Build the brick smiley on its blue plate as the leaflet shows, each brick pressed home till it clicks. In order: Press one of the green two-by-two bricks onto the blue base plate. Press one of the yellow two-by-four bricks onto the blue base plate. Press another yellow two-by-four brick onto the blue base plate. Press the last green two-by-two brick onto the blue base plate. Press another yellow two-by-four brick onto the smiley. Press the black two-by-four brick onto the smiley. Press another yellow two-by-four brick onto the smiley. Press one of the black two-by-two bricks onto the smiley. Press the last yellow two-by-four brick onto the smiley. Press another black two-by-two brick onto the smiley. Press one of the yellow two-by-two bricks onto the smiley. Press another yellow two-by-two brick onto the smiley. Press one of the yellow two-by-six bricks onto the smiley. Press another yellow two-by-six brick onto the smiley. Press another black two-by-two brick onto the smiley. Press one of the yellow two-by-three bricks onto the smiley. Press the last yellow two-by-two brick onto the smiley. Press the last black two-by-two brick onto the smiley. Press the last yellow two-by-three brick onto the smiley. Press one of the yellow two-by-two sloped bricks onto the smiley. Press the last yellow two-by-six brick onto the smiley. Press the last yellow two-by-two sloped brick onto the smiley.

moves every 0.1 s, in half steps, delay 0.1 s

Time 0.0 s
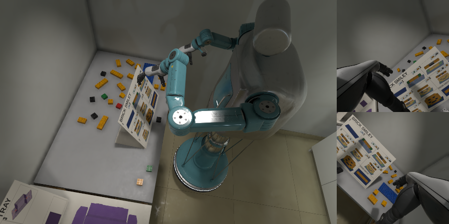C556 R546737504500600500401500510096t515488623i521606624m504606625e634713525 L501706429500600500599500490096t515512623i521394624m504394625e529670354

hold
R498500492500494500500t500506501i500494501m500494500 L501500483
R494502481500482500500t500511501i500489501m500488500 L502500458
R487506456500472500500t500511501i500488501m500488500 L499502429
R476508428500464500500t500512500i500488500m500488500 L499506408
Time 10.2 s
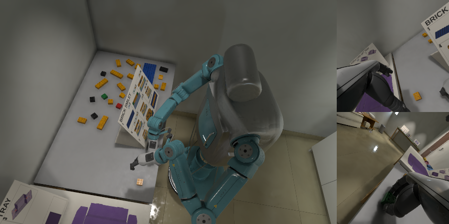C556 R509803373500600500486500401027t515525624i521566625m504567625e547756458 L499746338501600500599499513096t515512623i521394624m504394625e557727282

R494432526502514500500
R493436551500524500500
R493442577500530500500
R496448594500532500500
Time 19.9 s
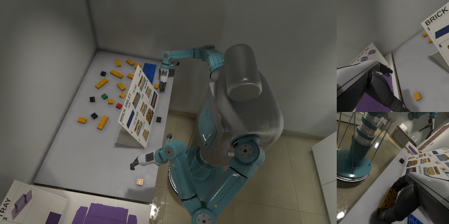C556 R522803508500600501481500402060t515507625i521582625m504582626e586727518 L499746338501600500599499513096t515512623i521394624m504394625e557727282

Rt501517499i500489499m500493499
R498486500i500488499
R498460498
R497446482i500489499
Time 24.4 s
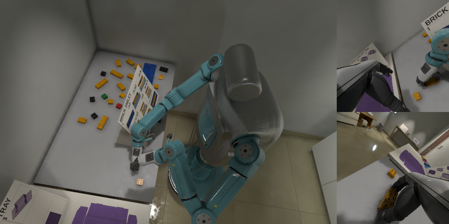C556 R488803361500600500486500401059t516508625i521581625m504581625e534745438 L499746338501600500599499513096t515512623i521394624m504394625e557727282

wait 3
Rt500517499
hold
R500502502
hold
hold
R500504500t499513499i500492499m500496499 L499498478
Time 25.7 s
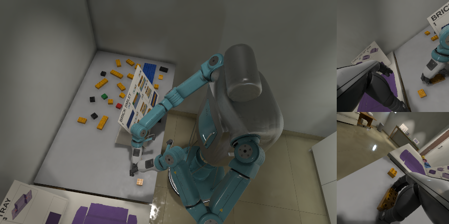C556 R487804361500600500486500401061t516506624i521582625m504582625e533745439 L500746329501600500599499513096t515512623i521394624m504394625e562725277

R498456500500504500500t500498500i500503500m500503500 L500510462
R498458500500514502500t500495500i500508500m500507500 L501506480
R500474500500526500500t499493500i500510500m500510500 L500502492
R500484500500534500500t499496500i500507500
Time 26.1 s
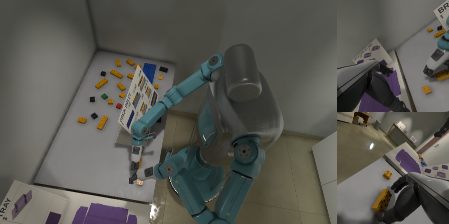C556 R487797361499600500479500402070t516503625i521588625m504587625e533745441 L500747323501600500599499513096t515512623i521394624m504394625e568723272

R498486500500536500500
R500490500500538500500
R500492500500538500500
R500494500500538500500
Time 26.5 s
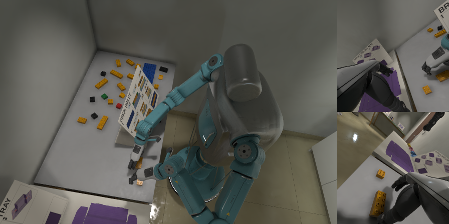C556 R487794361500600500454500411079t515500624i521593625m504593625e536748442 L499747322501600500599499513096t515512623i521394624m504394625e569723272

R500494500500538500500
R502496500500538500500
R500496498500538500500e513508491
R500496500500538500500e502500494
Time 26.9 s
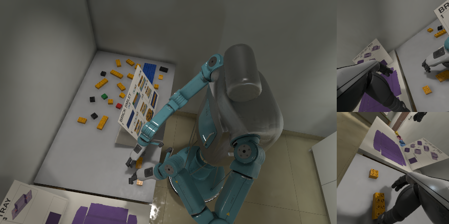C556 R487793361500600500431500428079t515500624i521593625m504594625e541751440 L499747323501600500599499513096t515512623i521394624m504394625e569723272

R500496500500538500500e498496494
R500498500500538502500e498496492
R500498500500538500500e495494488
R500498500500536500500e493492486
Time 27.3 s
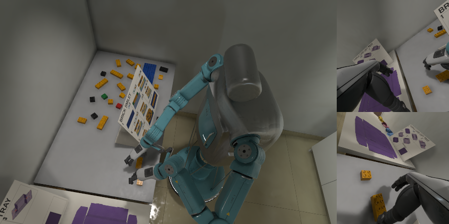C556 R487793361500600500414500450079t515500624i521593625m504594625e541751439 L499747323501600500599499513096t515512623i521394624m504394625e569723272

R500498500500536500500e491490485
R500500500500538500500e491490483
R500498500500538500500e491486479
R500498500500538500500e487482479
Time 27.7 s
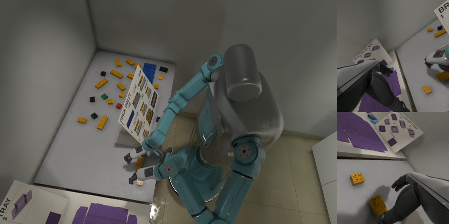C556 R487792361500600500403500475079t515500624i521593625m504594625e540749436 L499747323501600500599499513096t515512623i521394624m504394625e569723272

R500498500500538500500e483478477
R500500500500536500500e483480477
R500500500500532500500e486480475
R500502502502526500500
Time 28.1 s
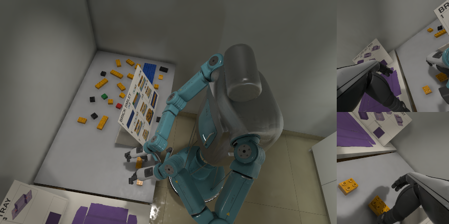C556 R487792361500600500400500502079t515500624i521593625m504594625e537745431 L499748323501600500599499513096t515512623i521394624m504394625e569723272

R500502500500520500500e495488482
R500502500500512500500
hold
hold
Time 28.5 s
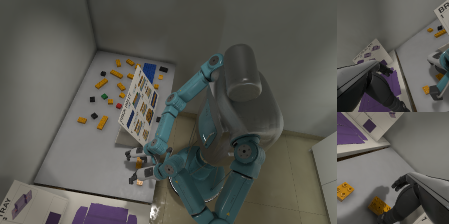C556 R487792361500600500401500514079t515500624i521593625m504594625e535743428 L499747323501600500599499513096t515512623i521394624m504394625e569723272

hold
R510524499500494498500t500505500i500495500m500495500e495500510
R518546501500490498500e491498517
R514550503500492500500i500495500m500495500e489496513
R504538502t500504500i500495500m500495500e490492505
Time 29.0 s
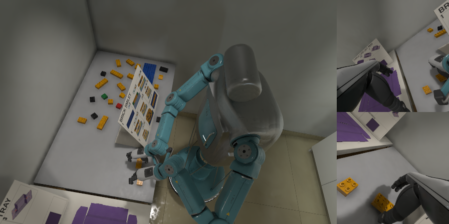C556 R489797361500600500401500511072t515503625i521589625m504590625e535743429 L499747323501600500599499513096t515512623i521394624m504394625e569723272

R500524500t500504500i500495500m500495500e492492498
R500510500t500504500i500495500m500495500e494492498
R500502500t500504500i500495500m500495500
Rt500504500i500495500m500495500
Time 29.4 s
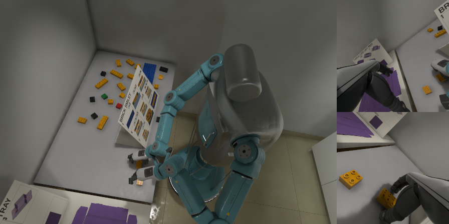C556 R489803362500600500400500509062t516507624i521584625m504584625e533741430 L499747322501600500599499513096t515512623i521394624m504394625e569723272

R500502500t500504500i500495500m500495500
Rt500504500i500495500m500495500
Rt500504500i500495500m500495500
Rt500504500i501495500m500495500
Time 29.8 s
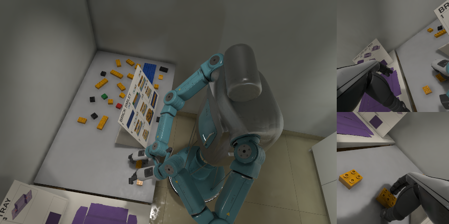C556 R489803362500600500400500509051t516512624i521578625m504578625e533741430 L499747323501600500599499513096t515512623i521394624m504394625e569723272

Rt500504500i501495500m500495500
Rt500505500i500495500m500495500
Rt500505500i500495500m500495500
Rt500505500i500495500m500495500
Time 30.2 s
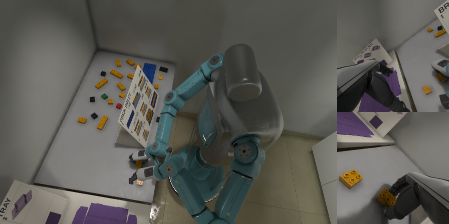C556 R489803362500600500400500509040t516517624i521571625m504572625e533741430 L499747323501600500599499513096t515512623i521394624m504394625e569723272

Rt500505500i500495500m500495500
Rt500505500i500495500m500495500
Rt500505500i500495500m500495500
Rt500502500i500499500m500499500
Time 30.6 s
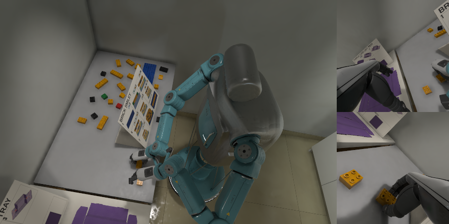C556 R489803362500600500400500509030t516522625i521566626m504566626e533741430 L499747323501600500599499513096t515512623i521394624m504394625e569723272

Rt500508499i500496499m500498499
Rt501514497i499493498m500497498
Rt501517496i499490497m500495498
R498482500e486490505
R496452500t501517496i500488497m500492498e467472512
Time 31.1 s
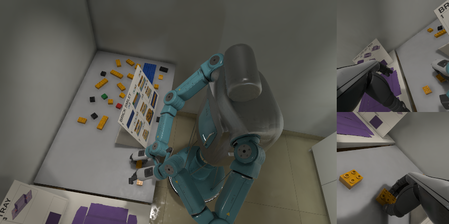C556 R489803362500600500400500509027t516523625i521565626m504566625e533741430 L499747323501600500599499513096t515512623i521394624m504394625e569723272

R494420506500496500500e449454525
R495400514500490500500e448450537
R496392526500486500500e455454549
R494392538502484498500e459458557
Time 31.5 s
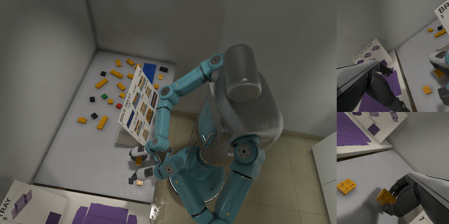C556 R488788363499600499400499506027t516523625i521564626m504565626e524733434 L499747322501600500599499513096t515512623i521394624m504394625e568723272

R493396549502482498500e464458564
R490400559500480500500
R488404567500480500500
R486410573502480498500
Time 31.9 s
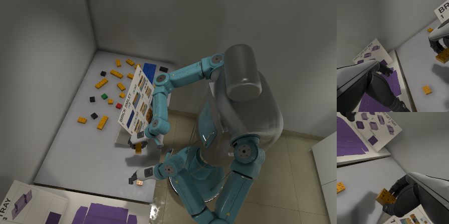C556 R487766373499600499400499493027t516523625i521564626m504565626e516725448 L499747322501600500599499513096t515512623i521394624m504394625e569723272

R487416579502478498500
R485422585500478500500e496454596
R486428591500478500500
R484432595500476498500
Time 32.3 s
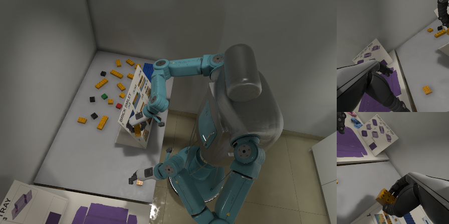C556 R484749389499600500403499478027t516523625i522564626m504565626e514716467 L499747322501600500599499513096t515512623i521394624m504394625e569723272

R484440599502476498500
R482448601502476500500e538476596
R482456605500476500500
R483462607500474498500
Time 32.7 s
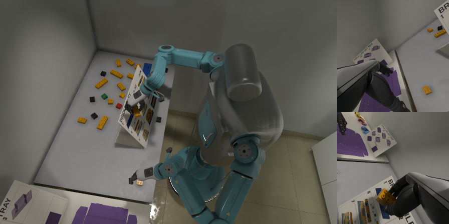C556 R481736410500600500408500461027t516523625i522564626m504565626e519709488 L499747323501600500599499513096t515512623i521394624m504394625e569723272

R483468609500472498500
R481476611500472500500
R481484609500472500500
R483492607500470500500
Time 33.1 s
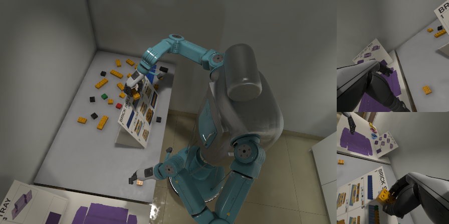C556 R477729433500600500418500443027t516523625i522564626m504565626e532704506 L499747323501600500599499513096t515512623i521394624m504394625e569723272

R485498589500472500500
R490504565502476500500
R492504537502484500500 L500500500
R497502516
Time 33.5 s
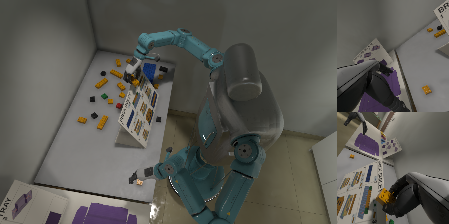C556 R474728451500600499430500428027t516523625i522564626m504565626e542701515 L499747323501600500599499513096t515512623i521394624m504394625e569723272

hold
hold
hold
hold
hold
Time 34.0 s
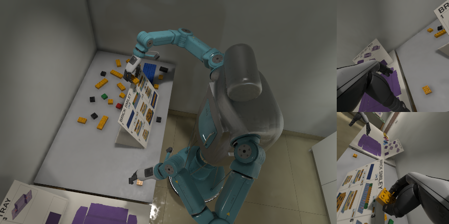C556 R474728453500600500432500426027t516523625i522564626m504565626e542701515 L499747323501600500599499513096t515512623i521394624m504394625e569723272

R500500498500498500500e496510496
Re493530490
Re491542485
Re491546481
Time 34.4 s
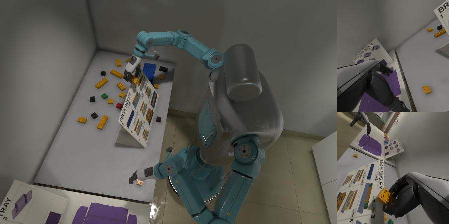C556 R474728453500600500433500426027t516523625i522564626m504565626e541704514 L499747323501600500599499513096t515512623i521394624m504394625e568723272

Re491548477
Re488550473
Re486550467
Re486550463
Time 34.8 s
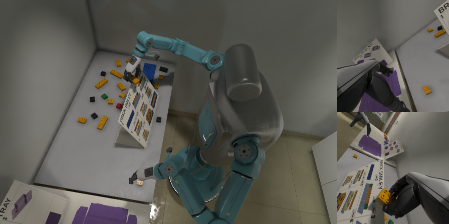C556 R474728453500600500433500426027t516523625i522564626m504565626e539714509 L499747323501600500599499513096t515512623i521394624m504394625e569723272

Re488536471
hold
hold
R500500500
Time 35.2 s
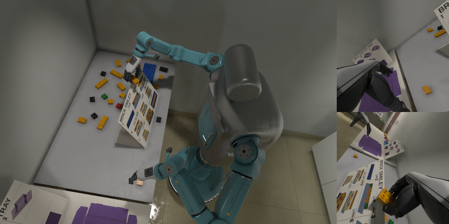C556 R474728453500600500433500426027t516523625i522564626m504565626e537721504 L499747323501600500599499513096t515512623i521394624m504394625e568723272

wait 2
B501498500
B507492500
B516482500
B526471500
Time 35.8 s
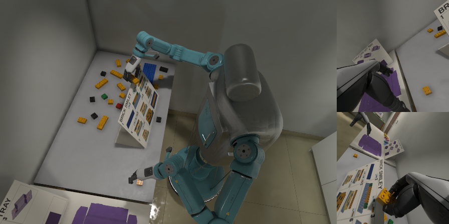C556 R473728454500600500433500426027t516523625i522564626m504565626e536721505 L499747323500600500599500513096t515512623i521394624m504394625e567723274

B533463500
B537458500
B539456500
B538457501
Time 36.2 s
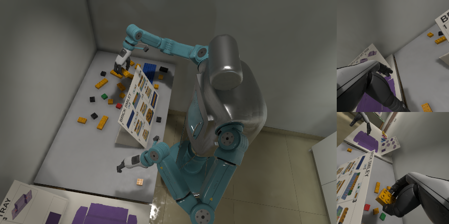C556 R457728468500600500433500426027t516523625i522564626m504565626e520721518 L483747337501600500599499513096t515512623i521394624m504394625e552723287

B535461501
B529468500
B521477500
B512487500
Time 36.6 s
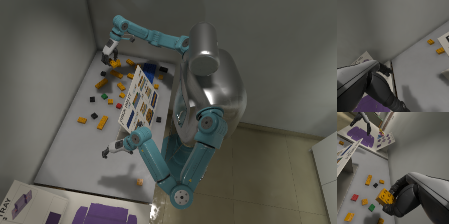C556 R439728483500600500433500426027t516523625i522564626m504565626e502721534 L465747353501600500599499513096t515512623i521394624m504394625e534723302

hold
hold
R512504505500510502500 B500500500
R519516517500520502500
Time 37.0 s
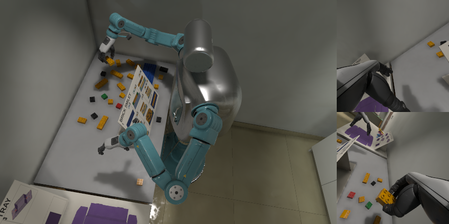C556 R436728486500600500433500426027t516523625i522564626m504565626e499721537 L462747355501600500599499513096t515512623i521394624m504394625e531723305

R536538534500528500500
R553556543500532498500
R565564548500532500500t500517496i499488496
R565568550500530500500e611510543
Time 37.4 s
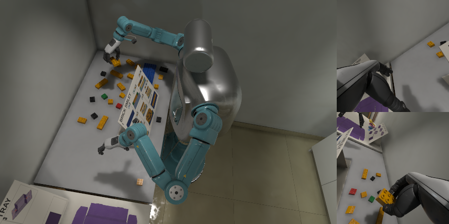C556 R443735492500600500420500439027t516523625i522564626m504565626e511723545 L461747356501600500599499513096t515512623i521394624m504394625e530723305

R563570548500528498500e608522526
R563572548500528498500e605536506
R563572548502528498500e608546489
R565572550502526498500
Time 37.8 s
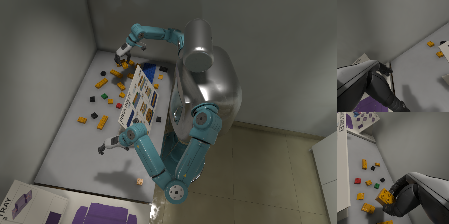C556 R456750502499600499409499458027t515523625i521564626m504565626e534728551 L461747356501600500599499513096t515512623i521394624m504394625e530723305

R565572550502526498500
R565574550502526498500
R563574548502528498500
R563572548500528498500
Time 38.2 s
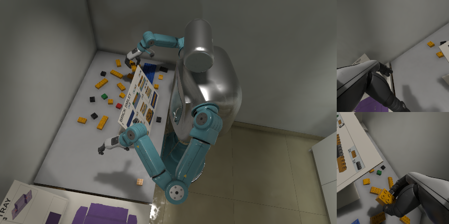C556 R470765513500600500403500476027t515523625i521564626m504565626e558737544 L461747356501600500599499513096t515512623i521394624m504394625e531723305

R561572548500528498500
R559574549502526500500
R555572543502526500500
R548568537500526498500
